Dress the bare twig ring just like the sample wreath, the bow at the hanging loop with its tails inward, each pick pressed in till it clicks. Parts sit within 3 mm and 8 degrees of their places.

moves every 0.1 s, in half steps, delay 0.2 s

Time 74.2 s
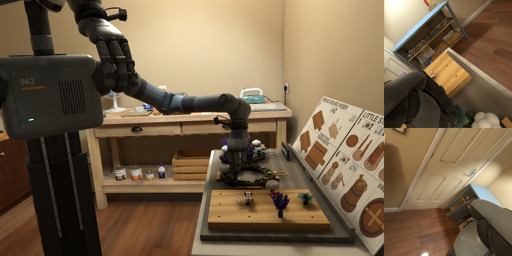C513 R462506399500600501556501417096t517487622i529606623m506607625r482607621e368472382 L532590485500600501524499597000t516459623i524447623m506448623r487460564e473537563

L501430470498498500500t500527501i502477502m500476502r500500502e520476497
L502436448500496500500t500533501i502476501m500474501r500500503
L505454424500494500500i502479500m500478500r500500502
L509474410500494500500i501487499m500487499
L511488404500494500500
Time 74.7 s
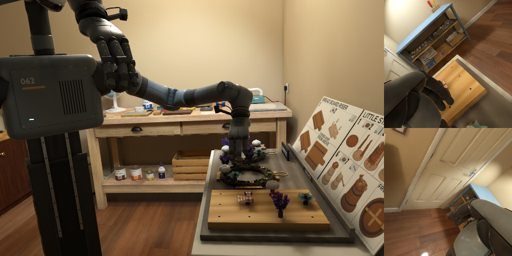C513 R461505399500600501556501417096t517487622i529606623m506607625r482607621e368472382 L533576474500600500521500598053t517489624i527420626m506419625r487460567e480533560

L511496402498494500500
L509500404498494498500
L507502412498494498500
L507506426
L504510446498498500500
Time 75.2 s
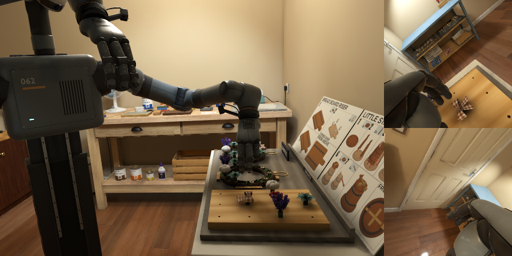C513 R462505399500600501555501417096t517487622i529606623m506607625r482607621e368472382 L535574448500600501516499599064t517494623i527413625m506413624r487460567e492533544

L503512466
L501506484
hold
hold
hold
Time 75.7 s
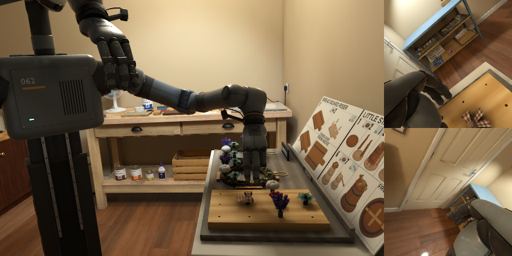C513 R462505399500600501556501417096t517487622i529606623m506607625r482607621e368472382 L536576440500600500515500599064t517494623i527413625m506413624r487460567e494535538

L496518500
L494538500
L496556500
L498564500
L500556502
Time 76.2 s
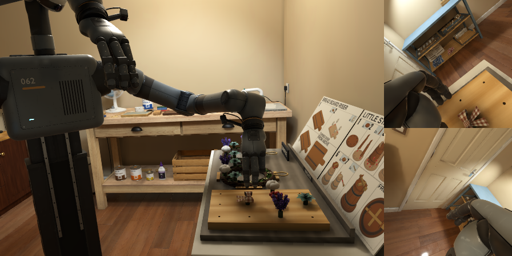C513 R462505399500600501556501417096t517487622i529606623m506607625r482607621e368472381 L535585440500600500515500599064t517494623i527413625m506413624r487460567e493537538

L500544502
L500530500
L498522500
hold
L500502500
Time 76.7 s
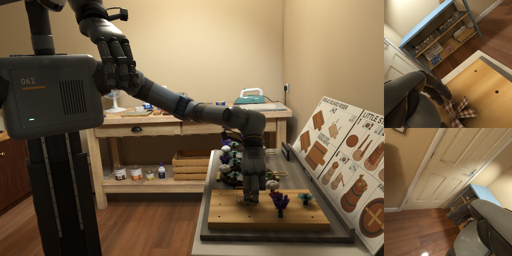C513 R462505399500600501556501417096t517487622i529606623m506607625r482607621e368472381 L535595440500600500515500599064t517494623i527413625m506413624r487460567e491541536

L500500500
Lt500494500i500505500m500505500
hold
Lt500494500i500505500m500505500
Lt500495500i500504500m500505500
Lt500494500m500503500r500500499
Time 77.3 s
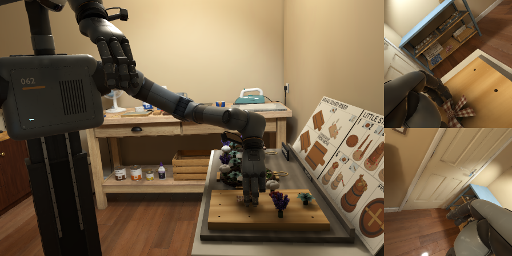C513 R462505399500600501556501417096t517487622i529606623m506607625r482607621e368472381 L535595440500600500515500599053t517488624i527418625m506418624r487460567e491541536

Lt501485499i499508500m500507499r500500497
Lt502475496i499512499m500510498
Lt502475495i499513498m500511497r500500497
Lt502478495i499513498m500512497r500500497
Lt502485498i499509499m500508499r500500497
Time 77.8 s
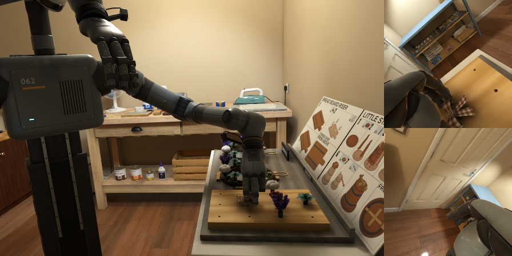C513 R462505399500600501556501417096t517487622i529606623m506607625r482607621e368472381 L535595440500600500515500599044t516482623i526422625m506422624r487460563e491541536

Lt502491499i500506500m500505500r500500497
Lt501495500i500504500m500502500r500500497
Lt501498500i500502500m500501500
L500490500t500501500i500501500m500499500r500499498
L500476500t500501500r500499500
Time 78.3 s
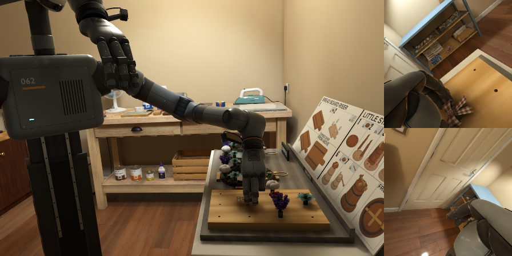C513 R462505399500600501556501417096t517487622i529606623m506607625r482607621e368472381 L535595440500600500515500599041t517481624i526423625m506424624r487460559e491541536

L500460502t500501500i500500499r500499502
L502448506t500498500i500502500m500502500r500500503
L511444522t500498500r500500503
L524450545r500501503
L536464567t500499500m500501500
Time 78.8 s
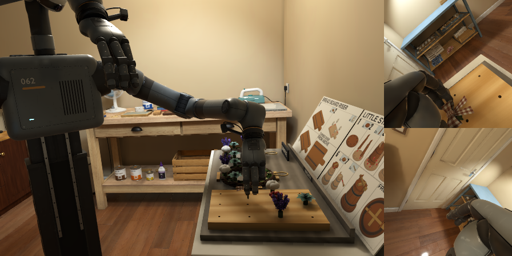C513 R462505399500600501556501417096t517487622i529606623m506607625r482607621e368472381 L537583443500600500515500599042t517482624i526424625m506424624r487459562e492537539

L545476579r500500502
L549486586
L547492588r500500501
L547494588r500500501
L549496588
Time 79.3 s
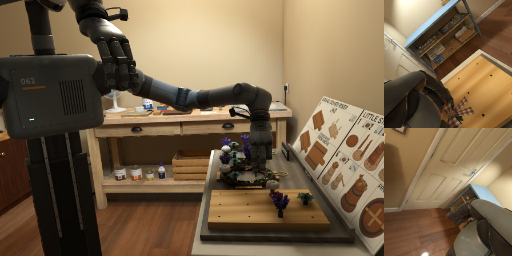C513 R462505399500600501556501417096t517487622i529606623m506607625r482607621e368472381 L550578466500600499515501599042t517483624i526424625m506424625r487459564e490532547

L549500588
L549502588
L545502585
L541502577
L534506563e510484496
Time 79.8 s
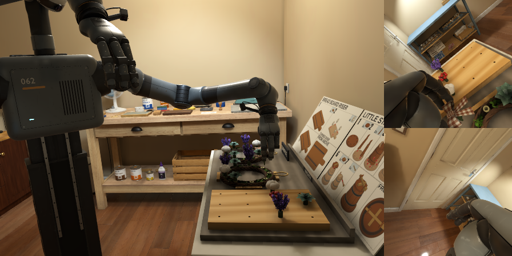C513 R462505399500600501556501417096t517487622i529606623m506607625r482607621e368472381 L563578489500600499515501599043t517483624i526424625m506424625r487459565e490530549

L526508545
L515506528
hold
hold
L500500500
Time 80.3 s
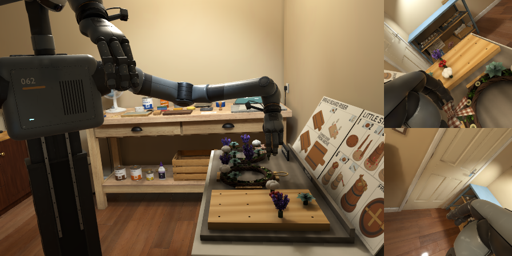C513 R462505399500600501556501417096t517487622i529606623m506607625r482607621e368472381 L568580498500600500515500599043t517483624i526424625m506424625r487459565e492528548

hold
hold
L500516500
L500534500
L500544500
L500544500
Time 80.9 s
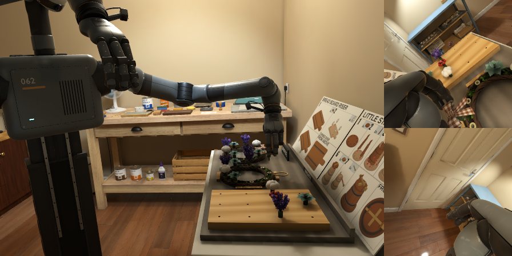C513 R462505399500600501556501417096t517487622i529606623m506607625r482607621e368472381 L568583498500600500515500599043t516483624i526424625m506424625r487459565e492529547

L500538500
L500528500
L500522500
L498518500
L498512500
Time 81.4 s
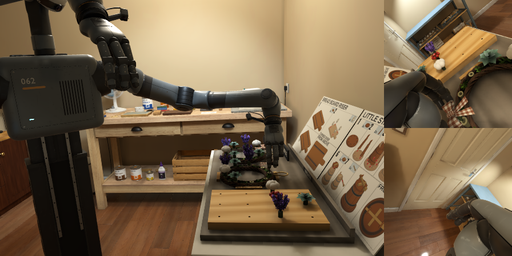C513 R462505399500600501556501417096t517487622i529606623m506607625r482607621e368472381 L569593498500600500515500599043t516483624i526424625m506424625r487459565e492533545

hold
hold
hold
Lt500499500i500501500
Lt500499500i500501500m500501500
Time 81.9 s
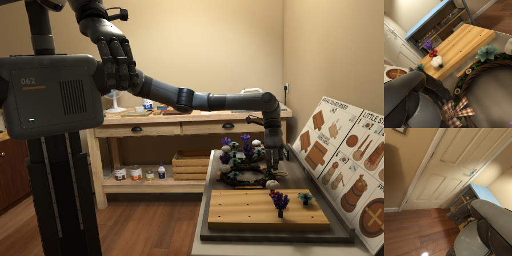C513 R462505399500600501556501417096t517487622i529606623m506607625r482607621e368472381 L568594498500600500515500599043t516483624i526424625m506424625r487459565e492533544

Lt500501500i500499500m500499500
Lt500502500i500498500m500498500
Lt500503500i500497500m500497500
Lt500503500i500497500m500496500
Lt500505500i501495500m500495500r500500501
hold
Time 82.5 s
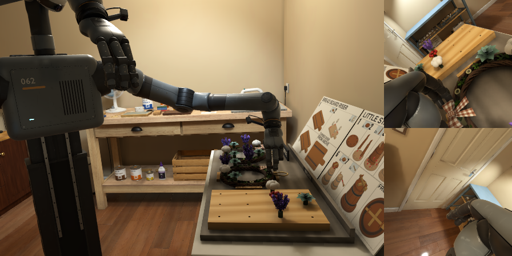C513 R462505399500600501556501417096t517487622i529606623m506607625r482607621e368472381 L568594498500600500515500599049t516486624i526421625m506421625r487459565e492533544

hold
Lr500501501
L500494500t501503500i500497500m500496500
L500484502
L500476502t500502500
L500474500
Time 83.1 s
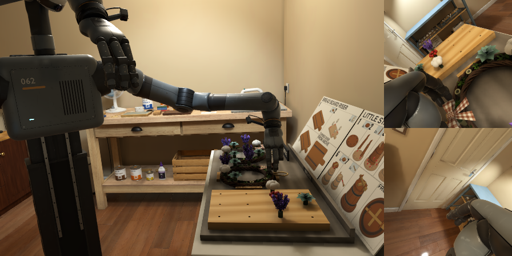C513 R462505399500600501556501417096t517487622i529606623m506607625r482607621e368472381 L569593498500600500515500599060t517492624i527415625m506415625r487460566e492533545

L500478500t500494500i500505500m500506500
L500488500t500489500i499510500m500512500
L500494500t500489500i499511500m500512500
Lt500490500i499512500m500512500
Lt500491500i499506500m500507500
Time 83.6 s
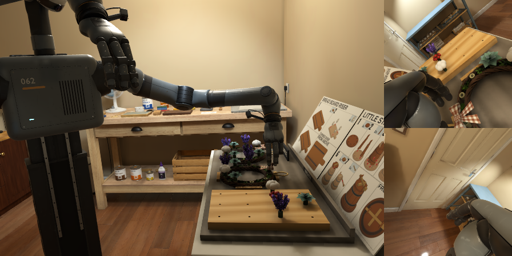C513 R462505399500600501556501417096t517487622i529606623m506607625r482607621e368472381 L569588498500600500515500599043t517483624i526423625m506424625r487460567e492531546

Lt500492500i499507500m500505500
Lt500496500m500504500
Lt500499499i500503499m500501499
Lt501493498i500505499m500505499r500500499
Lt500499500i500501500m500501500r500499500
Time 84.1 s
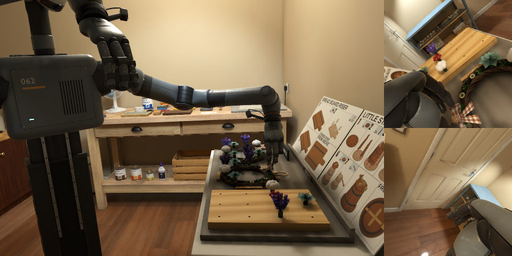C513 R462505399500600501556501417096t517487622i529606623m506607625r482607621e368472381 L569588498500600500515500599024t517474624i525433625m506433624r487460567e492531546

Lt500496500i500503500m500502500
L498508500t499502501i500498500m500499501r500500501
L498516500
L500512500500492500500t500502500i500498500m500499500
L502504500500484500500
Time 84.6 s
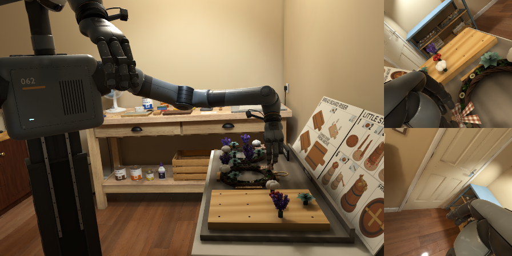C513 R462505399500600501556501417096t517487622i529606623m506607625r482607621e368472381 L568590498500600500515500599021t517472624i525434624m506434625r487460567e491532546

L500502502500482500500
L498502502500480500500
L500502502500480500500
L500500502500482500500e489496520
L500500500500488500500
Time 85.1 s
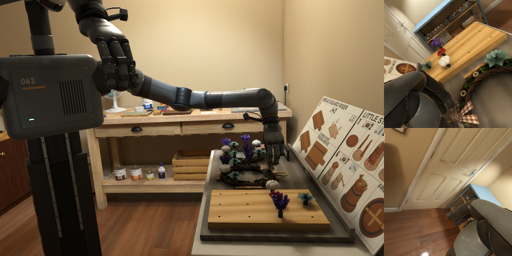C513 R462505399500600501556501417096t517487622i529606623m506607625r482607621e368472381 L568590498500600500498500600022t517472623i525434624m506434624r487460567e488533550

hold
hold
hold
L498508500
L498516502
L496524504
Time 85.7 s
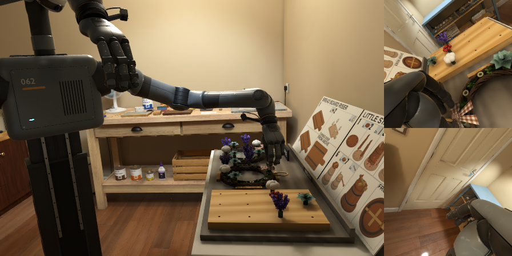C513 R462505399500600501556501417096t517487622i529606623m506607625r482607621e368472382 L568590498500600500493500600022t517473623i525434624m506434624r487460567e487532552

L496530504
L498530504i500499501
hold
hold
L500508502
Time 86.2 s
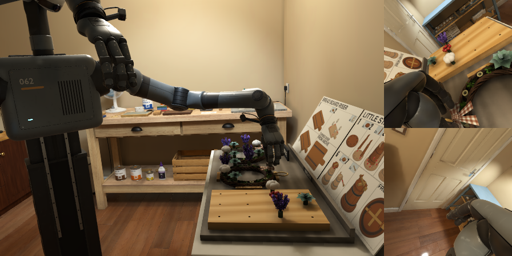C513 R461505399500600501556501417096t517487622i529606623m506607625r482607621e368472382 L568591498501600499493501600022t517473623i525435624m506434624r487460567e487533551

L500486498t500502500i501494501m500496500
L497456484500498500500t500509501i501487501m500491501
L493430468500494498500t500514500i501485500m500486500
L486432438500490498500t500514500i501488499m500487500
L481448411500488500500
L482470397500486500500
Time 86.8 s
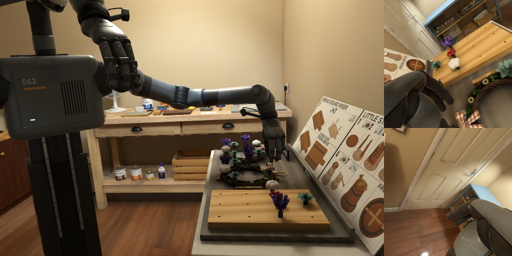C513 R462505399500600501556501417096t517487622i529606623m506607625r482607621e368472382 L567581494500600500490500599045t517483624i526421625m506423625r487460567e487530554

L484484392500484500500
L482492391500482500500
L478494391500482500500
L478496391498484498500
L480500389498484498500
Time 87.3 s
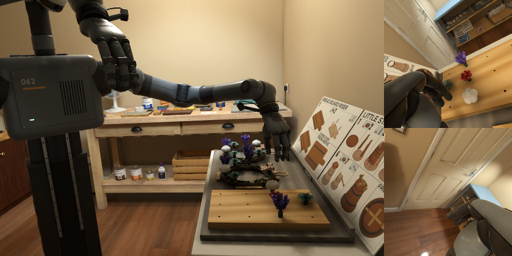C513 R462505399500600501556501417096t517487622i529606623m506607625r482607621e368472382 L561574462499600501474499596056t517490624i527417624m506417625r487460567e492529547

L480504389498484500500
L480504391498484500500
L482506397500486498500
L483508405500488498500
L485510426500490500500
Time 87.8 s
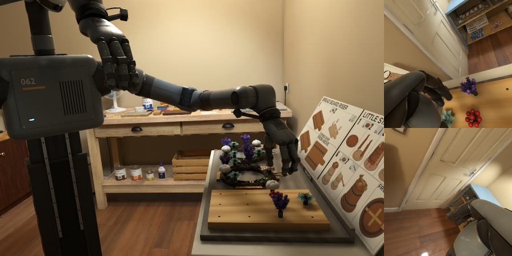C513 R462505399500600501556501417096t517487622i529606623m506607625r482607621e368472382 L556575433500600500460500592056t517490624i527417624m506417625r487460567e498534530

L490510450
L495508476498498498500
hold
hold
L500498500500500500500
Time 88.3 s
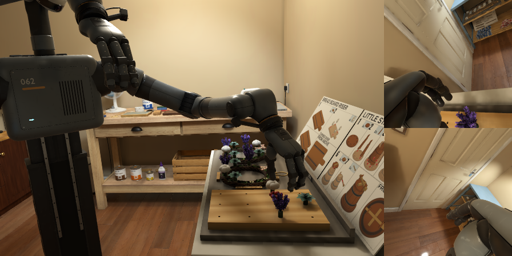C513 R462505399500600501556501417096t517487622i529606623m506607625r482607621e368472382 L553576421500600500456500590056t517490624i527417624m506417624r487460567e499537521

hold
L500500500
hold
hold
hold
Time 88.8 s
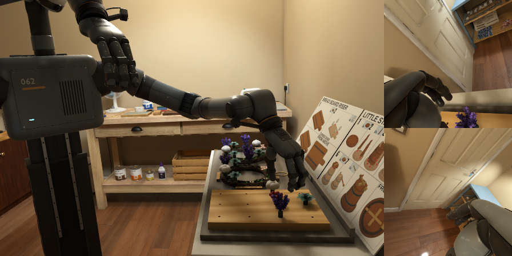C513 R462505399500600501556501417096t517487622i529606623m506607625r482607621e368472382 L553576421500600500456500590056t517490624i527417624m506417624r487460567e499537521

L500500502
hold
hold
L496518496
L494538490
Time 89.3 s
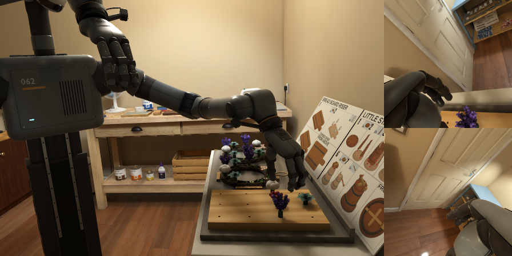C513 R462505399500600501556501417096t517487622i529606623m506607625r482607621e368472382 L553576421500600500456500590056t517490624i527417624m506417624r487460567e499537521

L496560494
L500570498
L500566502
L500552500
L498538500
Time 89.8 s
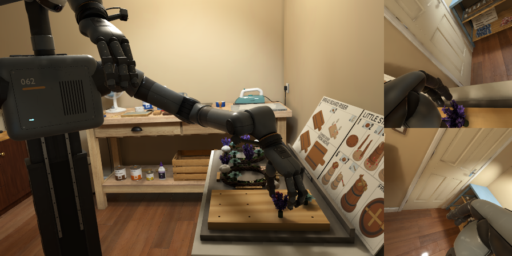C513 R462505399500600501556501417096t517487622i529606623m506607625r482607621e368472382 L553592420500600500456500590056t517490624i527417624m506417624r487460567e496542519

L498524500500500500500
L500512502
hold
hold
Lt500496500i500503500m500503500
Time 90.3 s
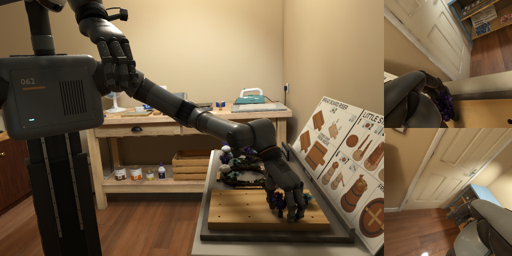C513 R462505399500600501556501417096t517487622i529606623m506607625r482607621e368472382 L553597420500600500456500590056t517490624i527417624m506417624r487460567e495544518

Lt500490500i499509500m500508500
Lt500487500i499512500m500512500
Lt500489500i499512500m500512500
Lt500490500i499511500m500512500
Lt500490500i499511500m500512500
Lt500490500i500505500m500505500
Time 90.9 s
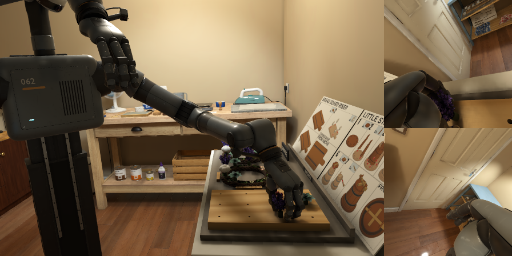C513 R462505399500600501556501417096t517487622i529606623m506607625r482607621e368472382 L553597420500600500456500590024t517474624i525434625m506434625r487460567e495544518

Lt500497500i500505500m500505500
Li500501500m500501500
Lt501492497i500506498m500505498r500500498
Lt502481494i499509497m500508496r500500497
Lt503477491i499511496m500511495r500500497
Li499510496m500507496r500500497
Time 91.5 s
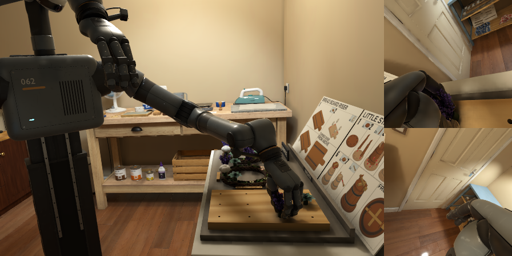C513 R462505399500600501556501417096t517487622i529606623m506607625r482607621e368472382 L553597420500600500456500590006t517465622i525440624m506443623r487460565e495544518

Lt502488496i499509498m500502500r500500497
Lt502496499i500506499m500496503r500500497
Lt502497500r500500497
Lt502498500i500503499m500496502r500500497
Li500504500m500499501
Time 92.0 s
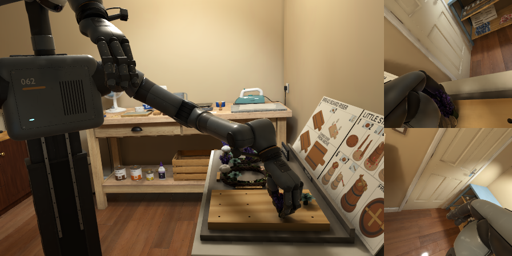C513 R462505399500600501556501417096t517487622i529606623m506607625r482607621e368472382 L553597420500600500456500590003t516463622i525442624m506447622r487460561e495544518

Lt501498500i500503500r500499498
L500492500t501499500i500502500m500499501r500498500
L500478500i500502499r500499501
L500458500r500500502
L500440500i500503499m500501500
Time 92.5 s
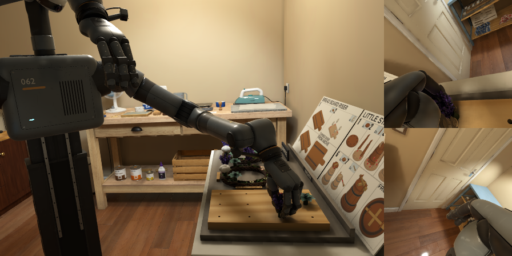C513 R462505399500600501556501417096t517487622i529606623m506607625r482607621e368472382 L553595420500600500456500590005t517465623i524442625m506445624r487458559e495543518

L498438506t500498500i500502500r500500502
L497450520t500499500m500500501r500500502
L496466546r500501503
L492478572m500499500
L491486590t500499500r500500502e487472585
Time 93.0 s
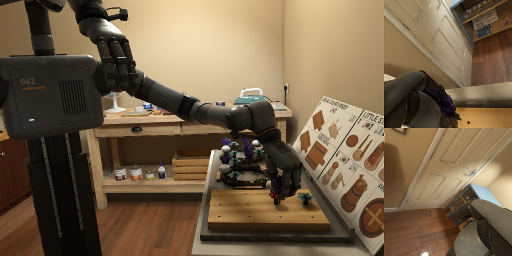C513 R462505399500600501556501417096t517487622i529606623m506607625r482607621e368472382 L552582425500600500456500590006t516465624i524442625m506445625r487459562e497538525

L491490598
L491494600i500501499r500500501
L489498600r500500501
L489500600
L490502602502502500500i500501500r500500501
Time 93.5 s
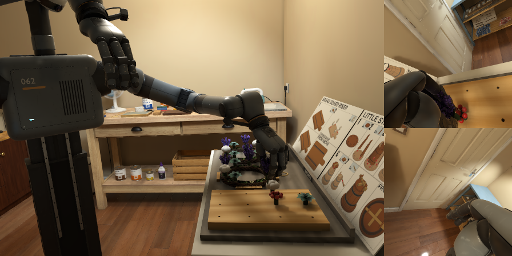C513 R462505399500600501556501417096t517487622i529606623m506607625r482607621e368472382 L550579448500600500456500590006t516466624i524442625m506444624r487459564e490531548

L491504598
L493504592t501500500
L495506576
L496510554
L497510532
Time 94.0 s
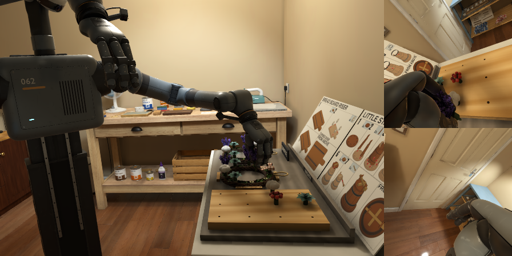C513 R462505399500600501556501417096t517487622i529606623m506607625r482607621e368472381 L548580474501600500456500590006t517466624i525442625m506444624r487459565e478528564

L498506514
Lt500499499
hold
hold
Lt500499500
hold
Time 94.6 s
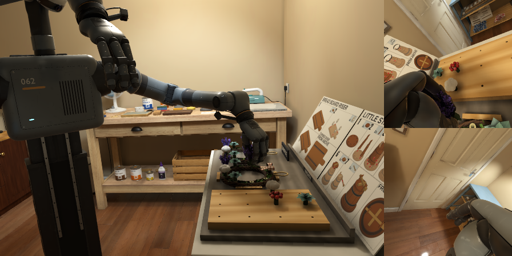C513 R462505399500600501556501417096t517487622i529606623m506607625r482607621e368472382 L548582480500600500456500590007t517466623i524442625m506444624r487459565e476529566

L500500498
hold
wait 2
L498516502
L498534502
L498546502
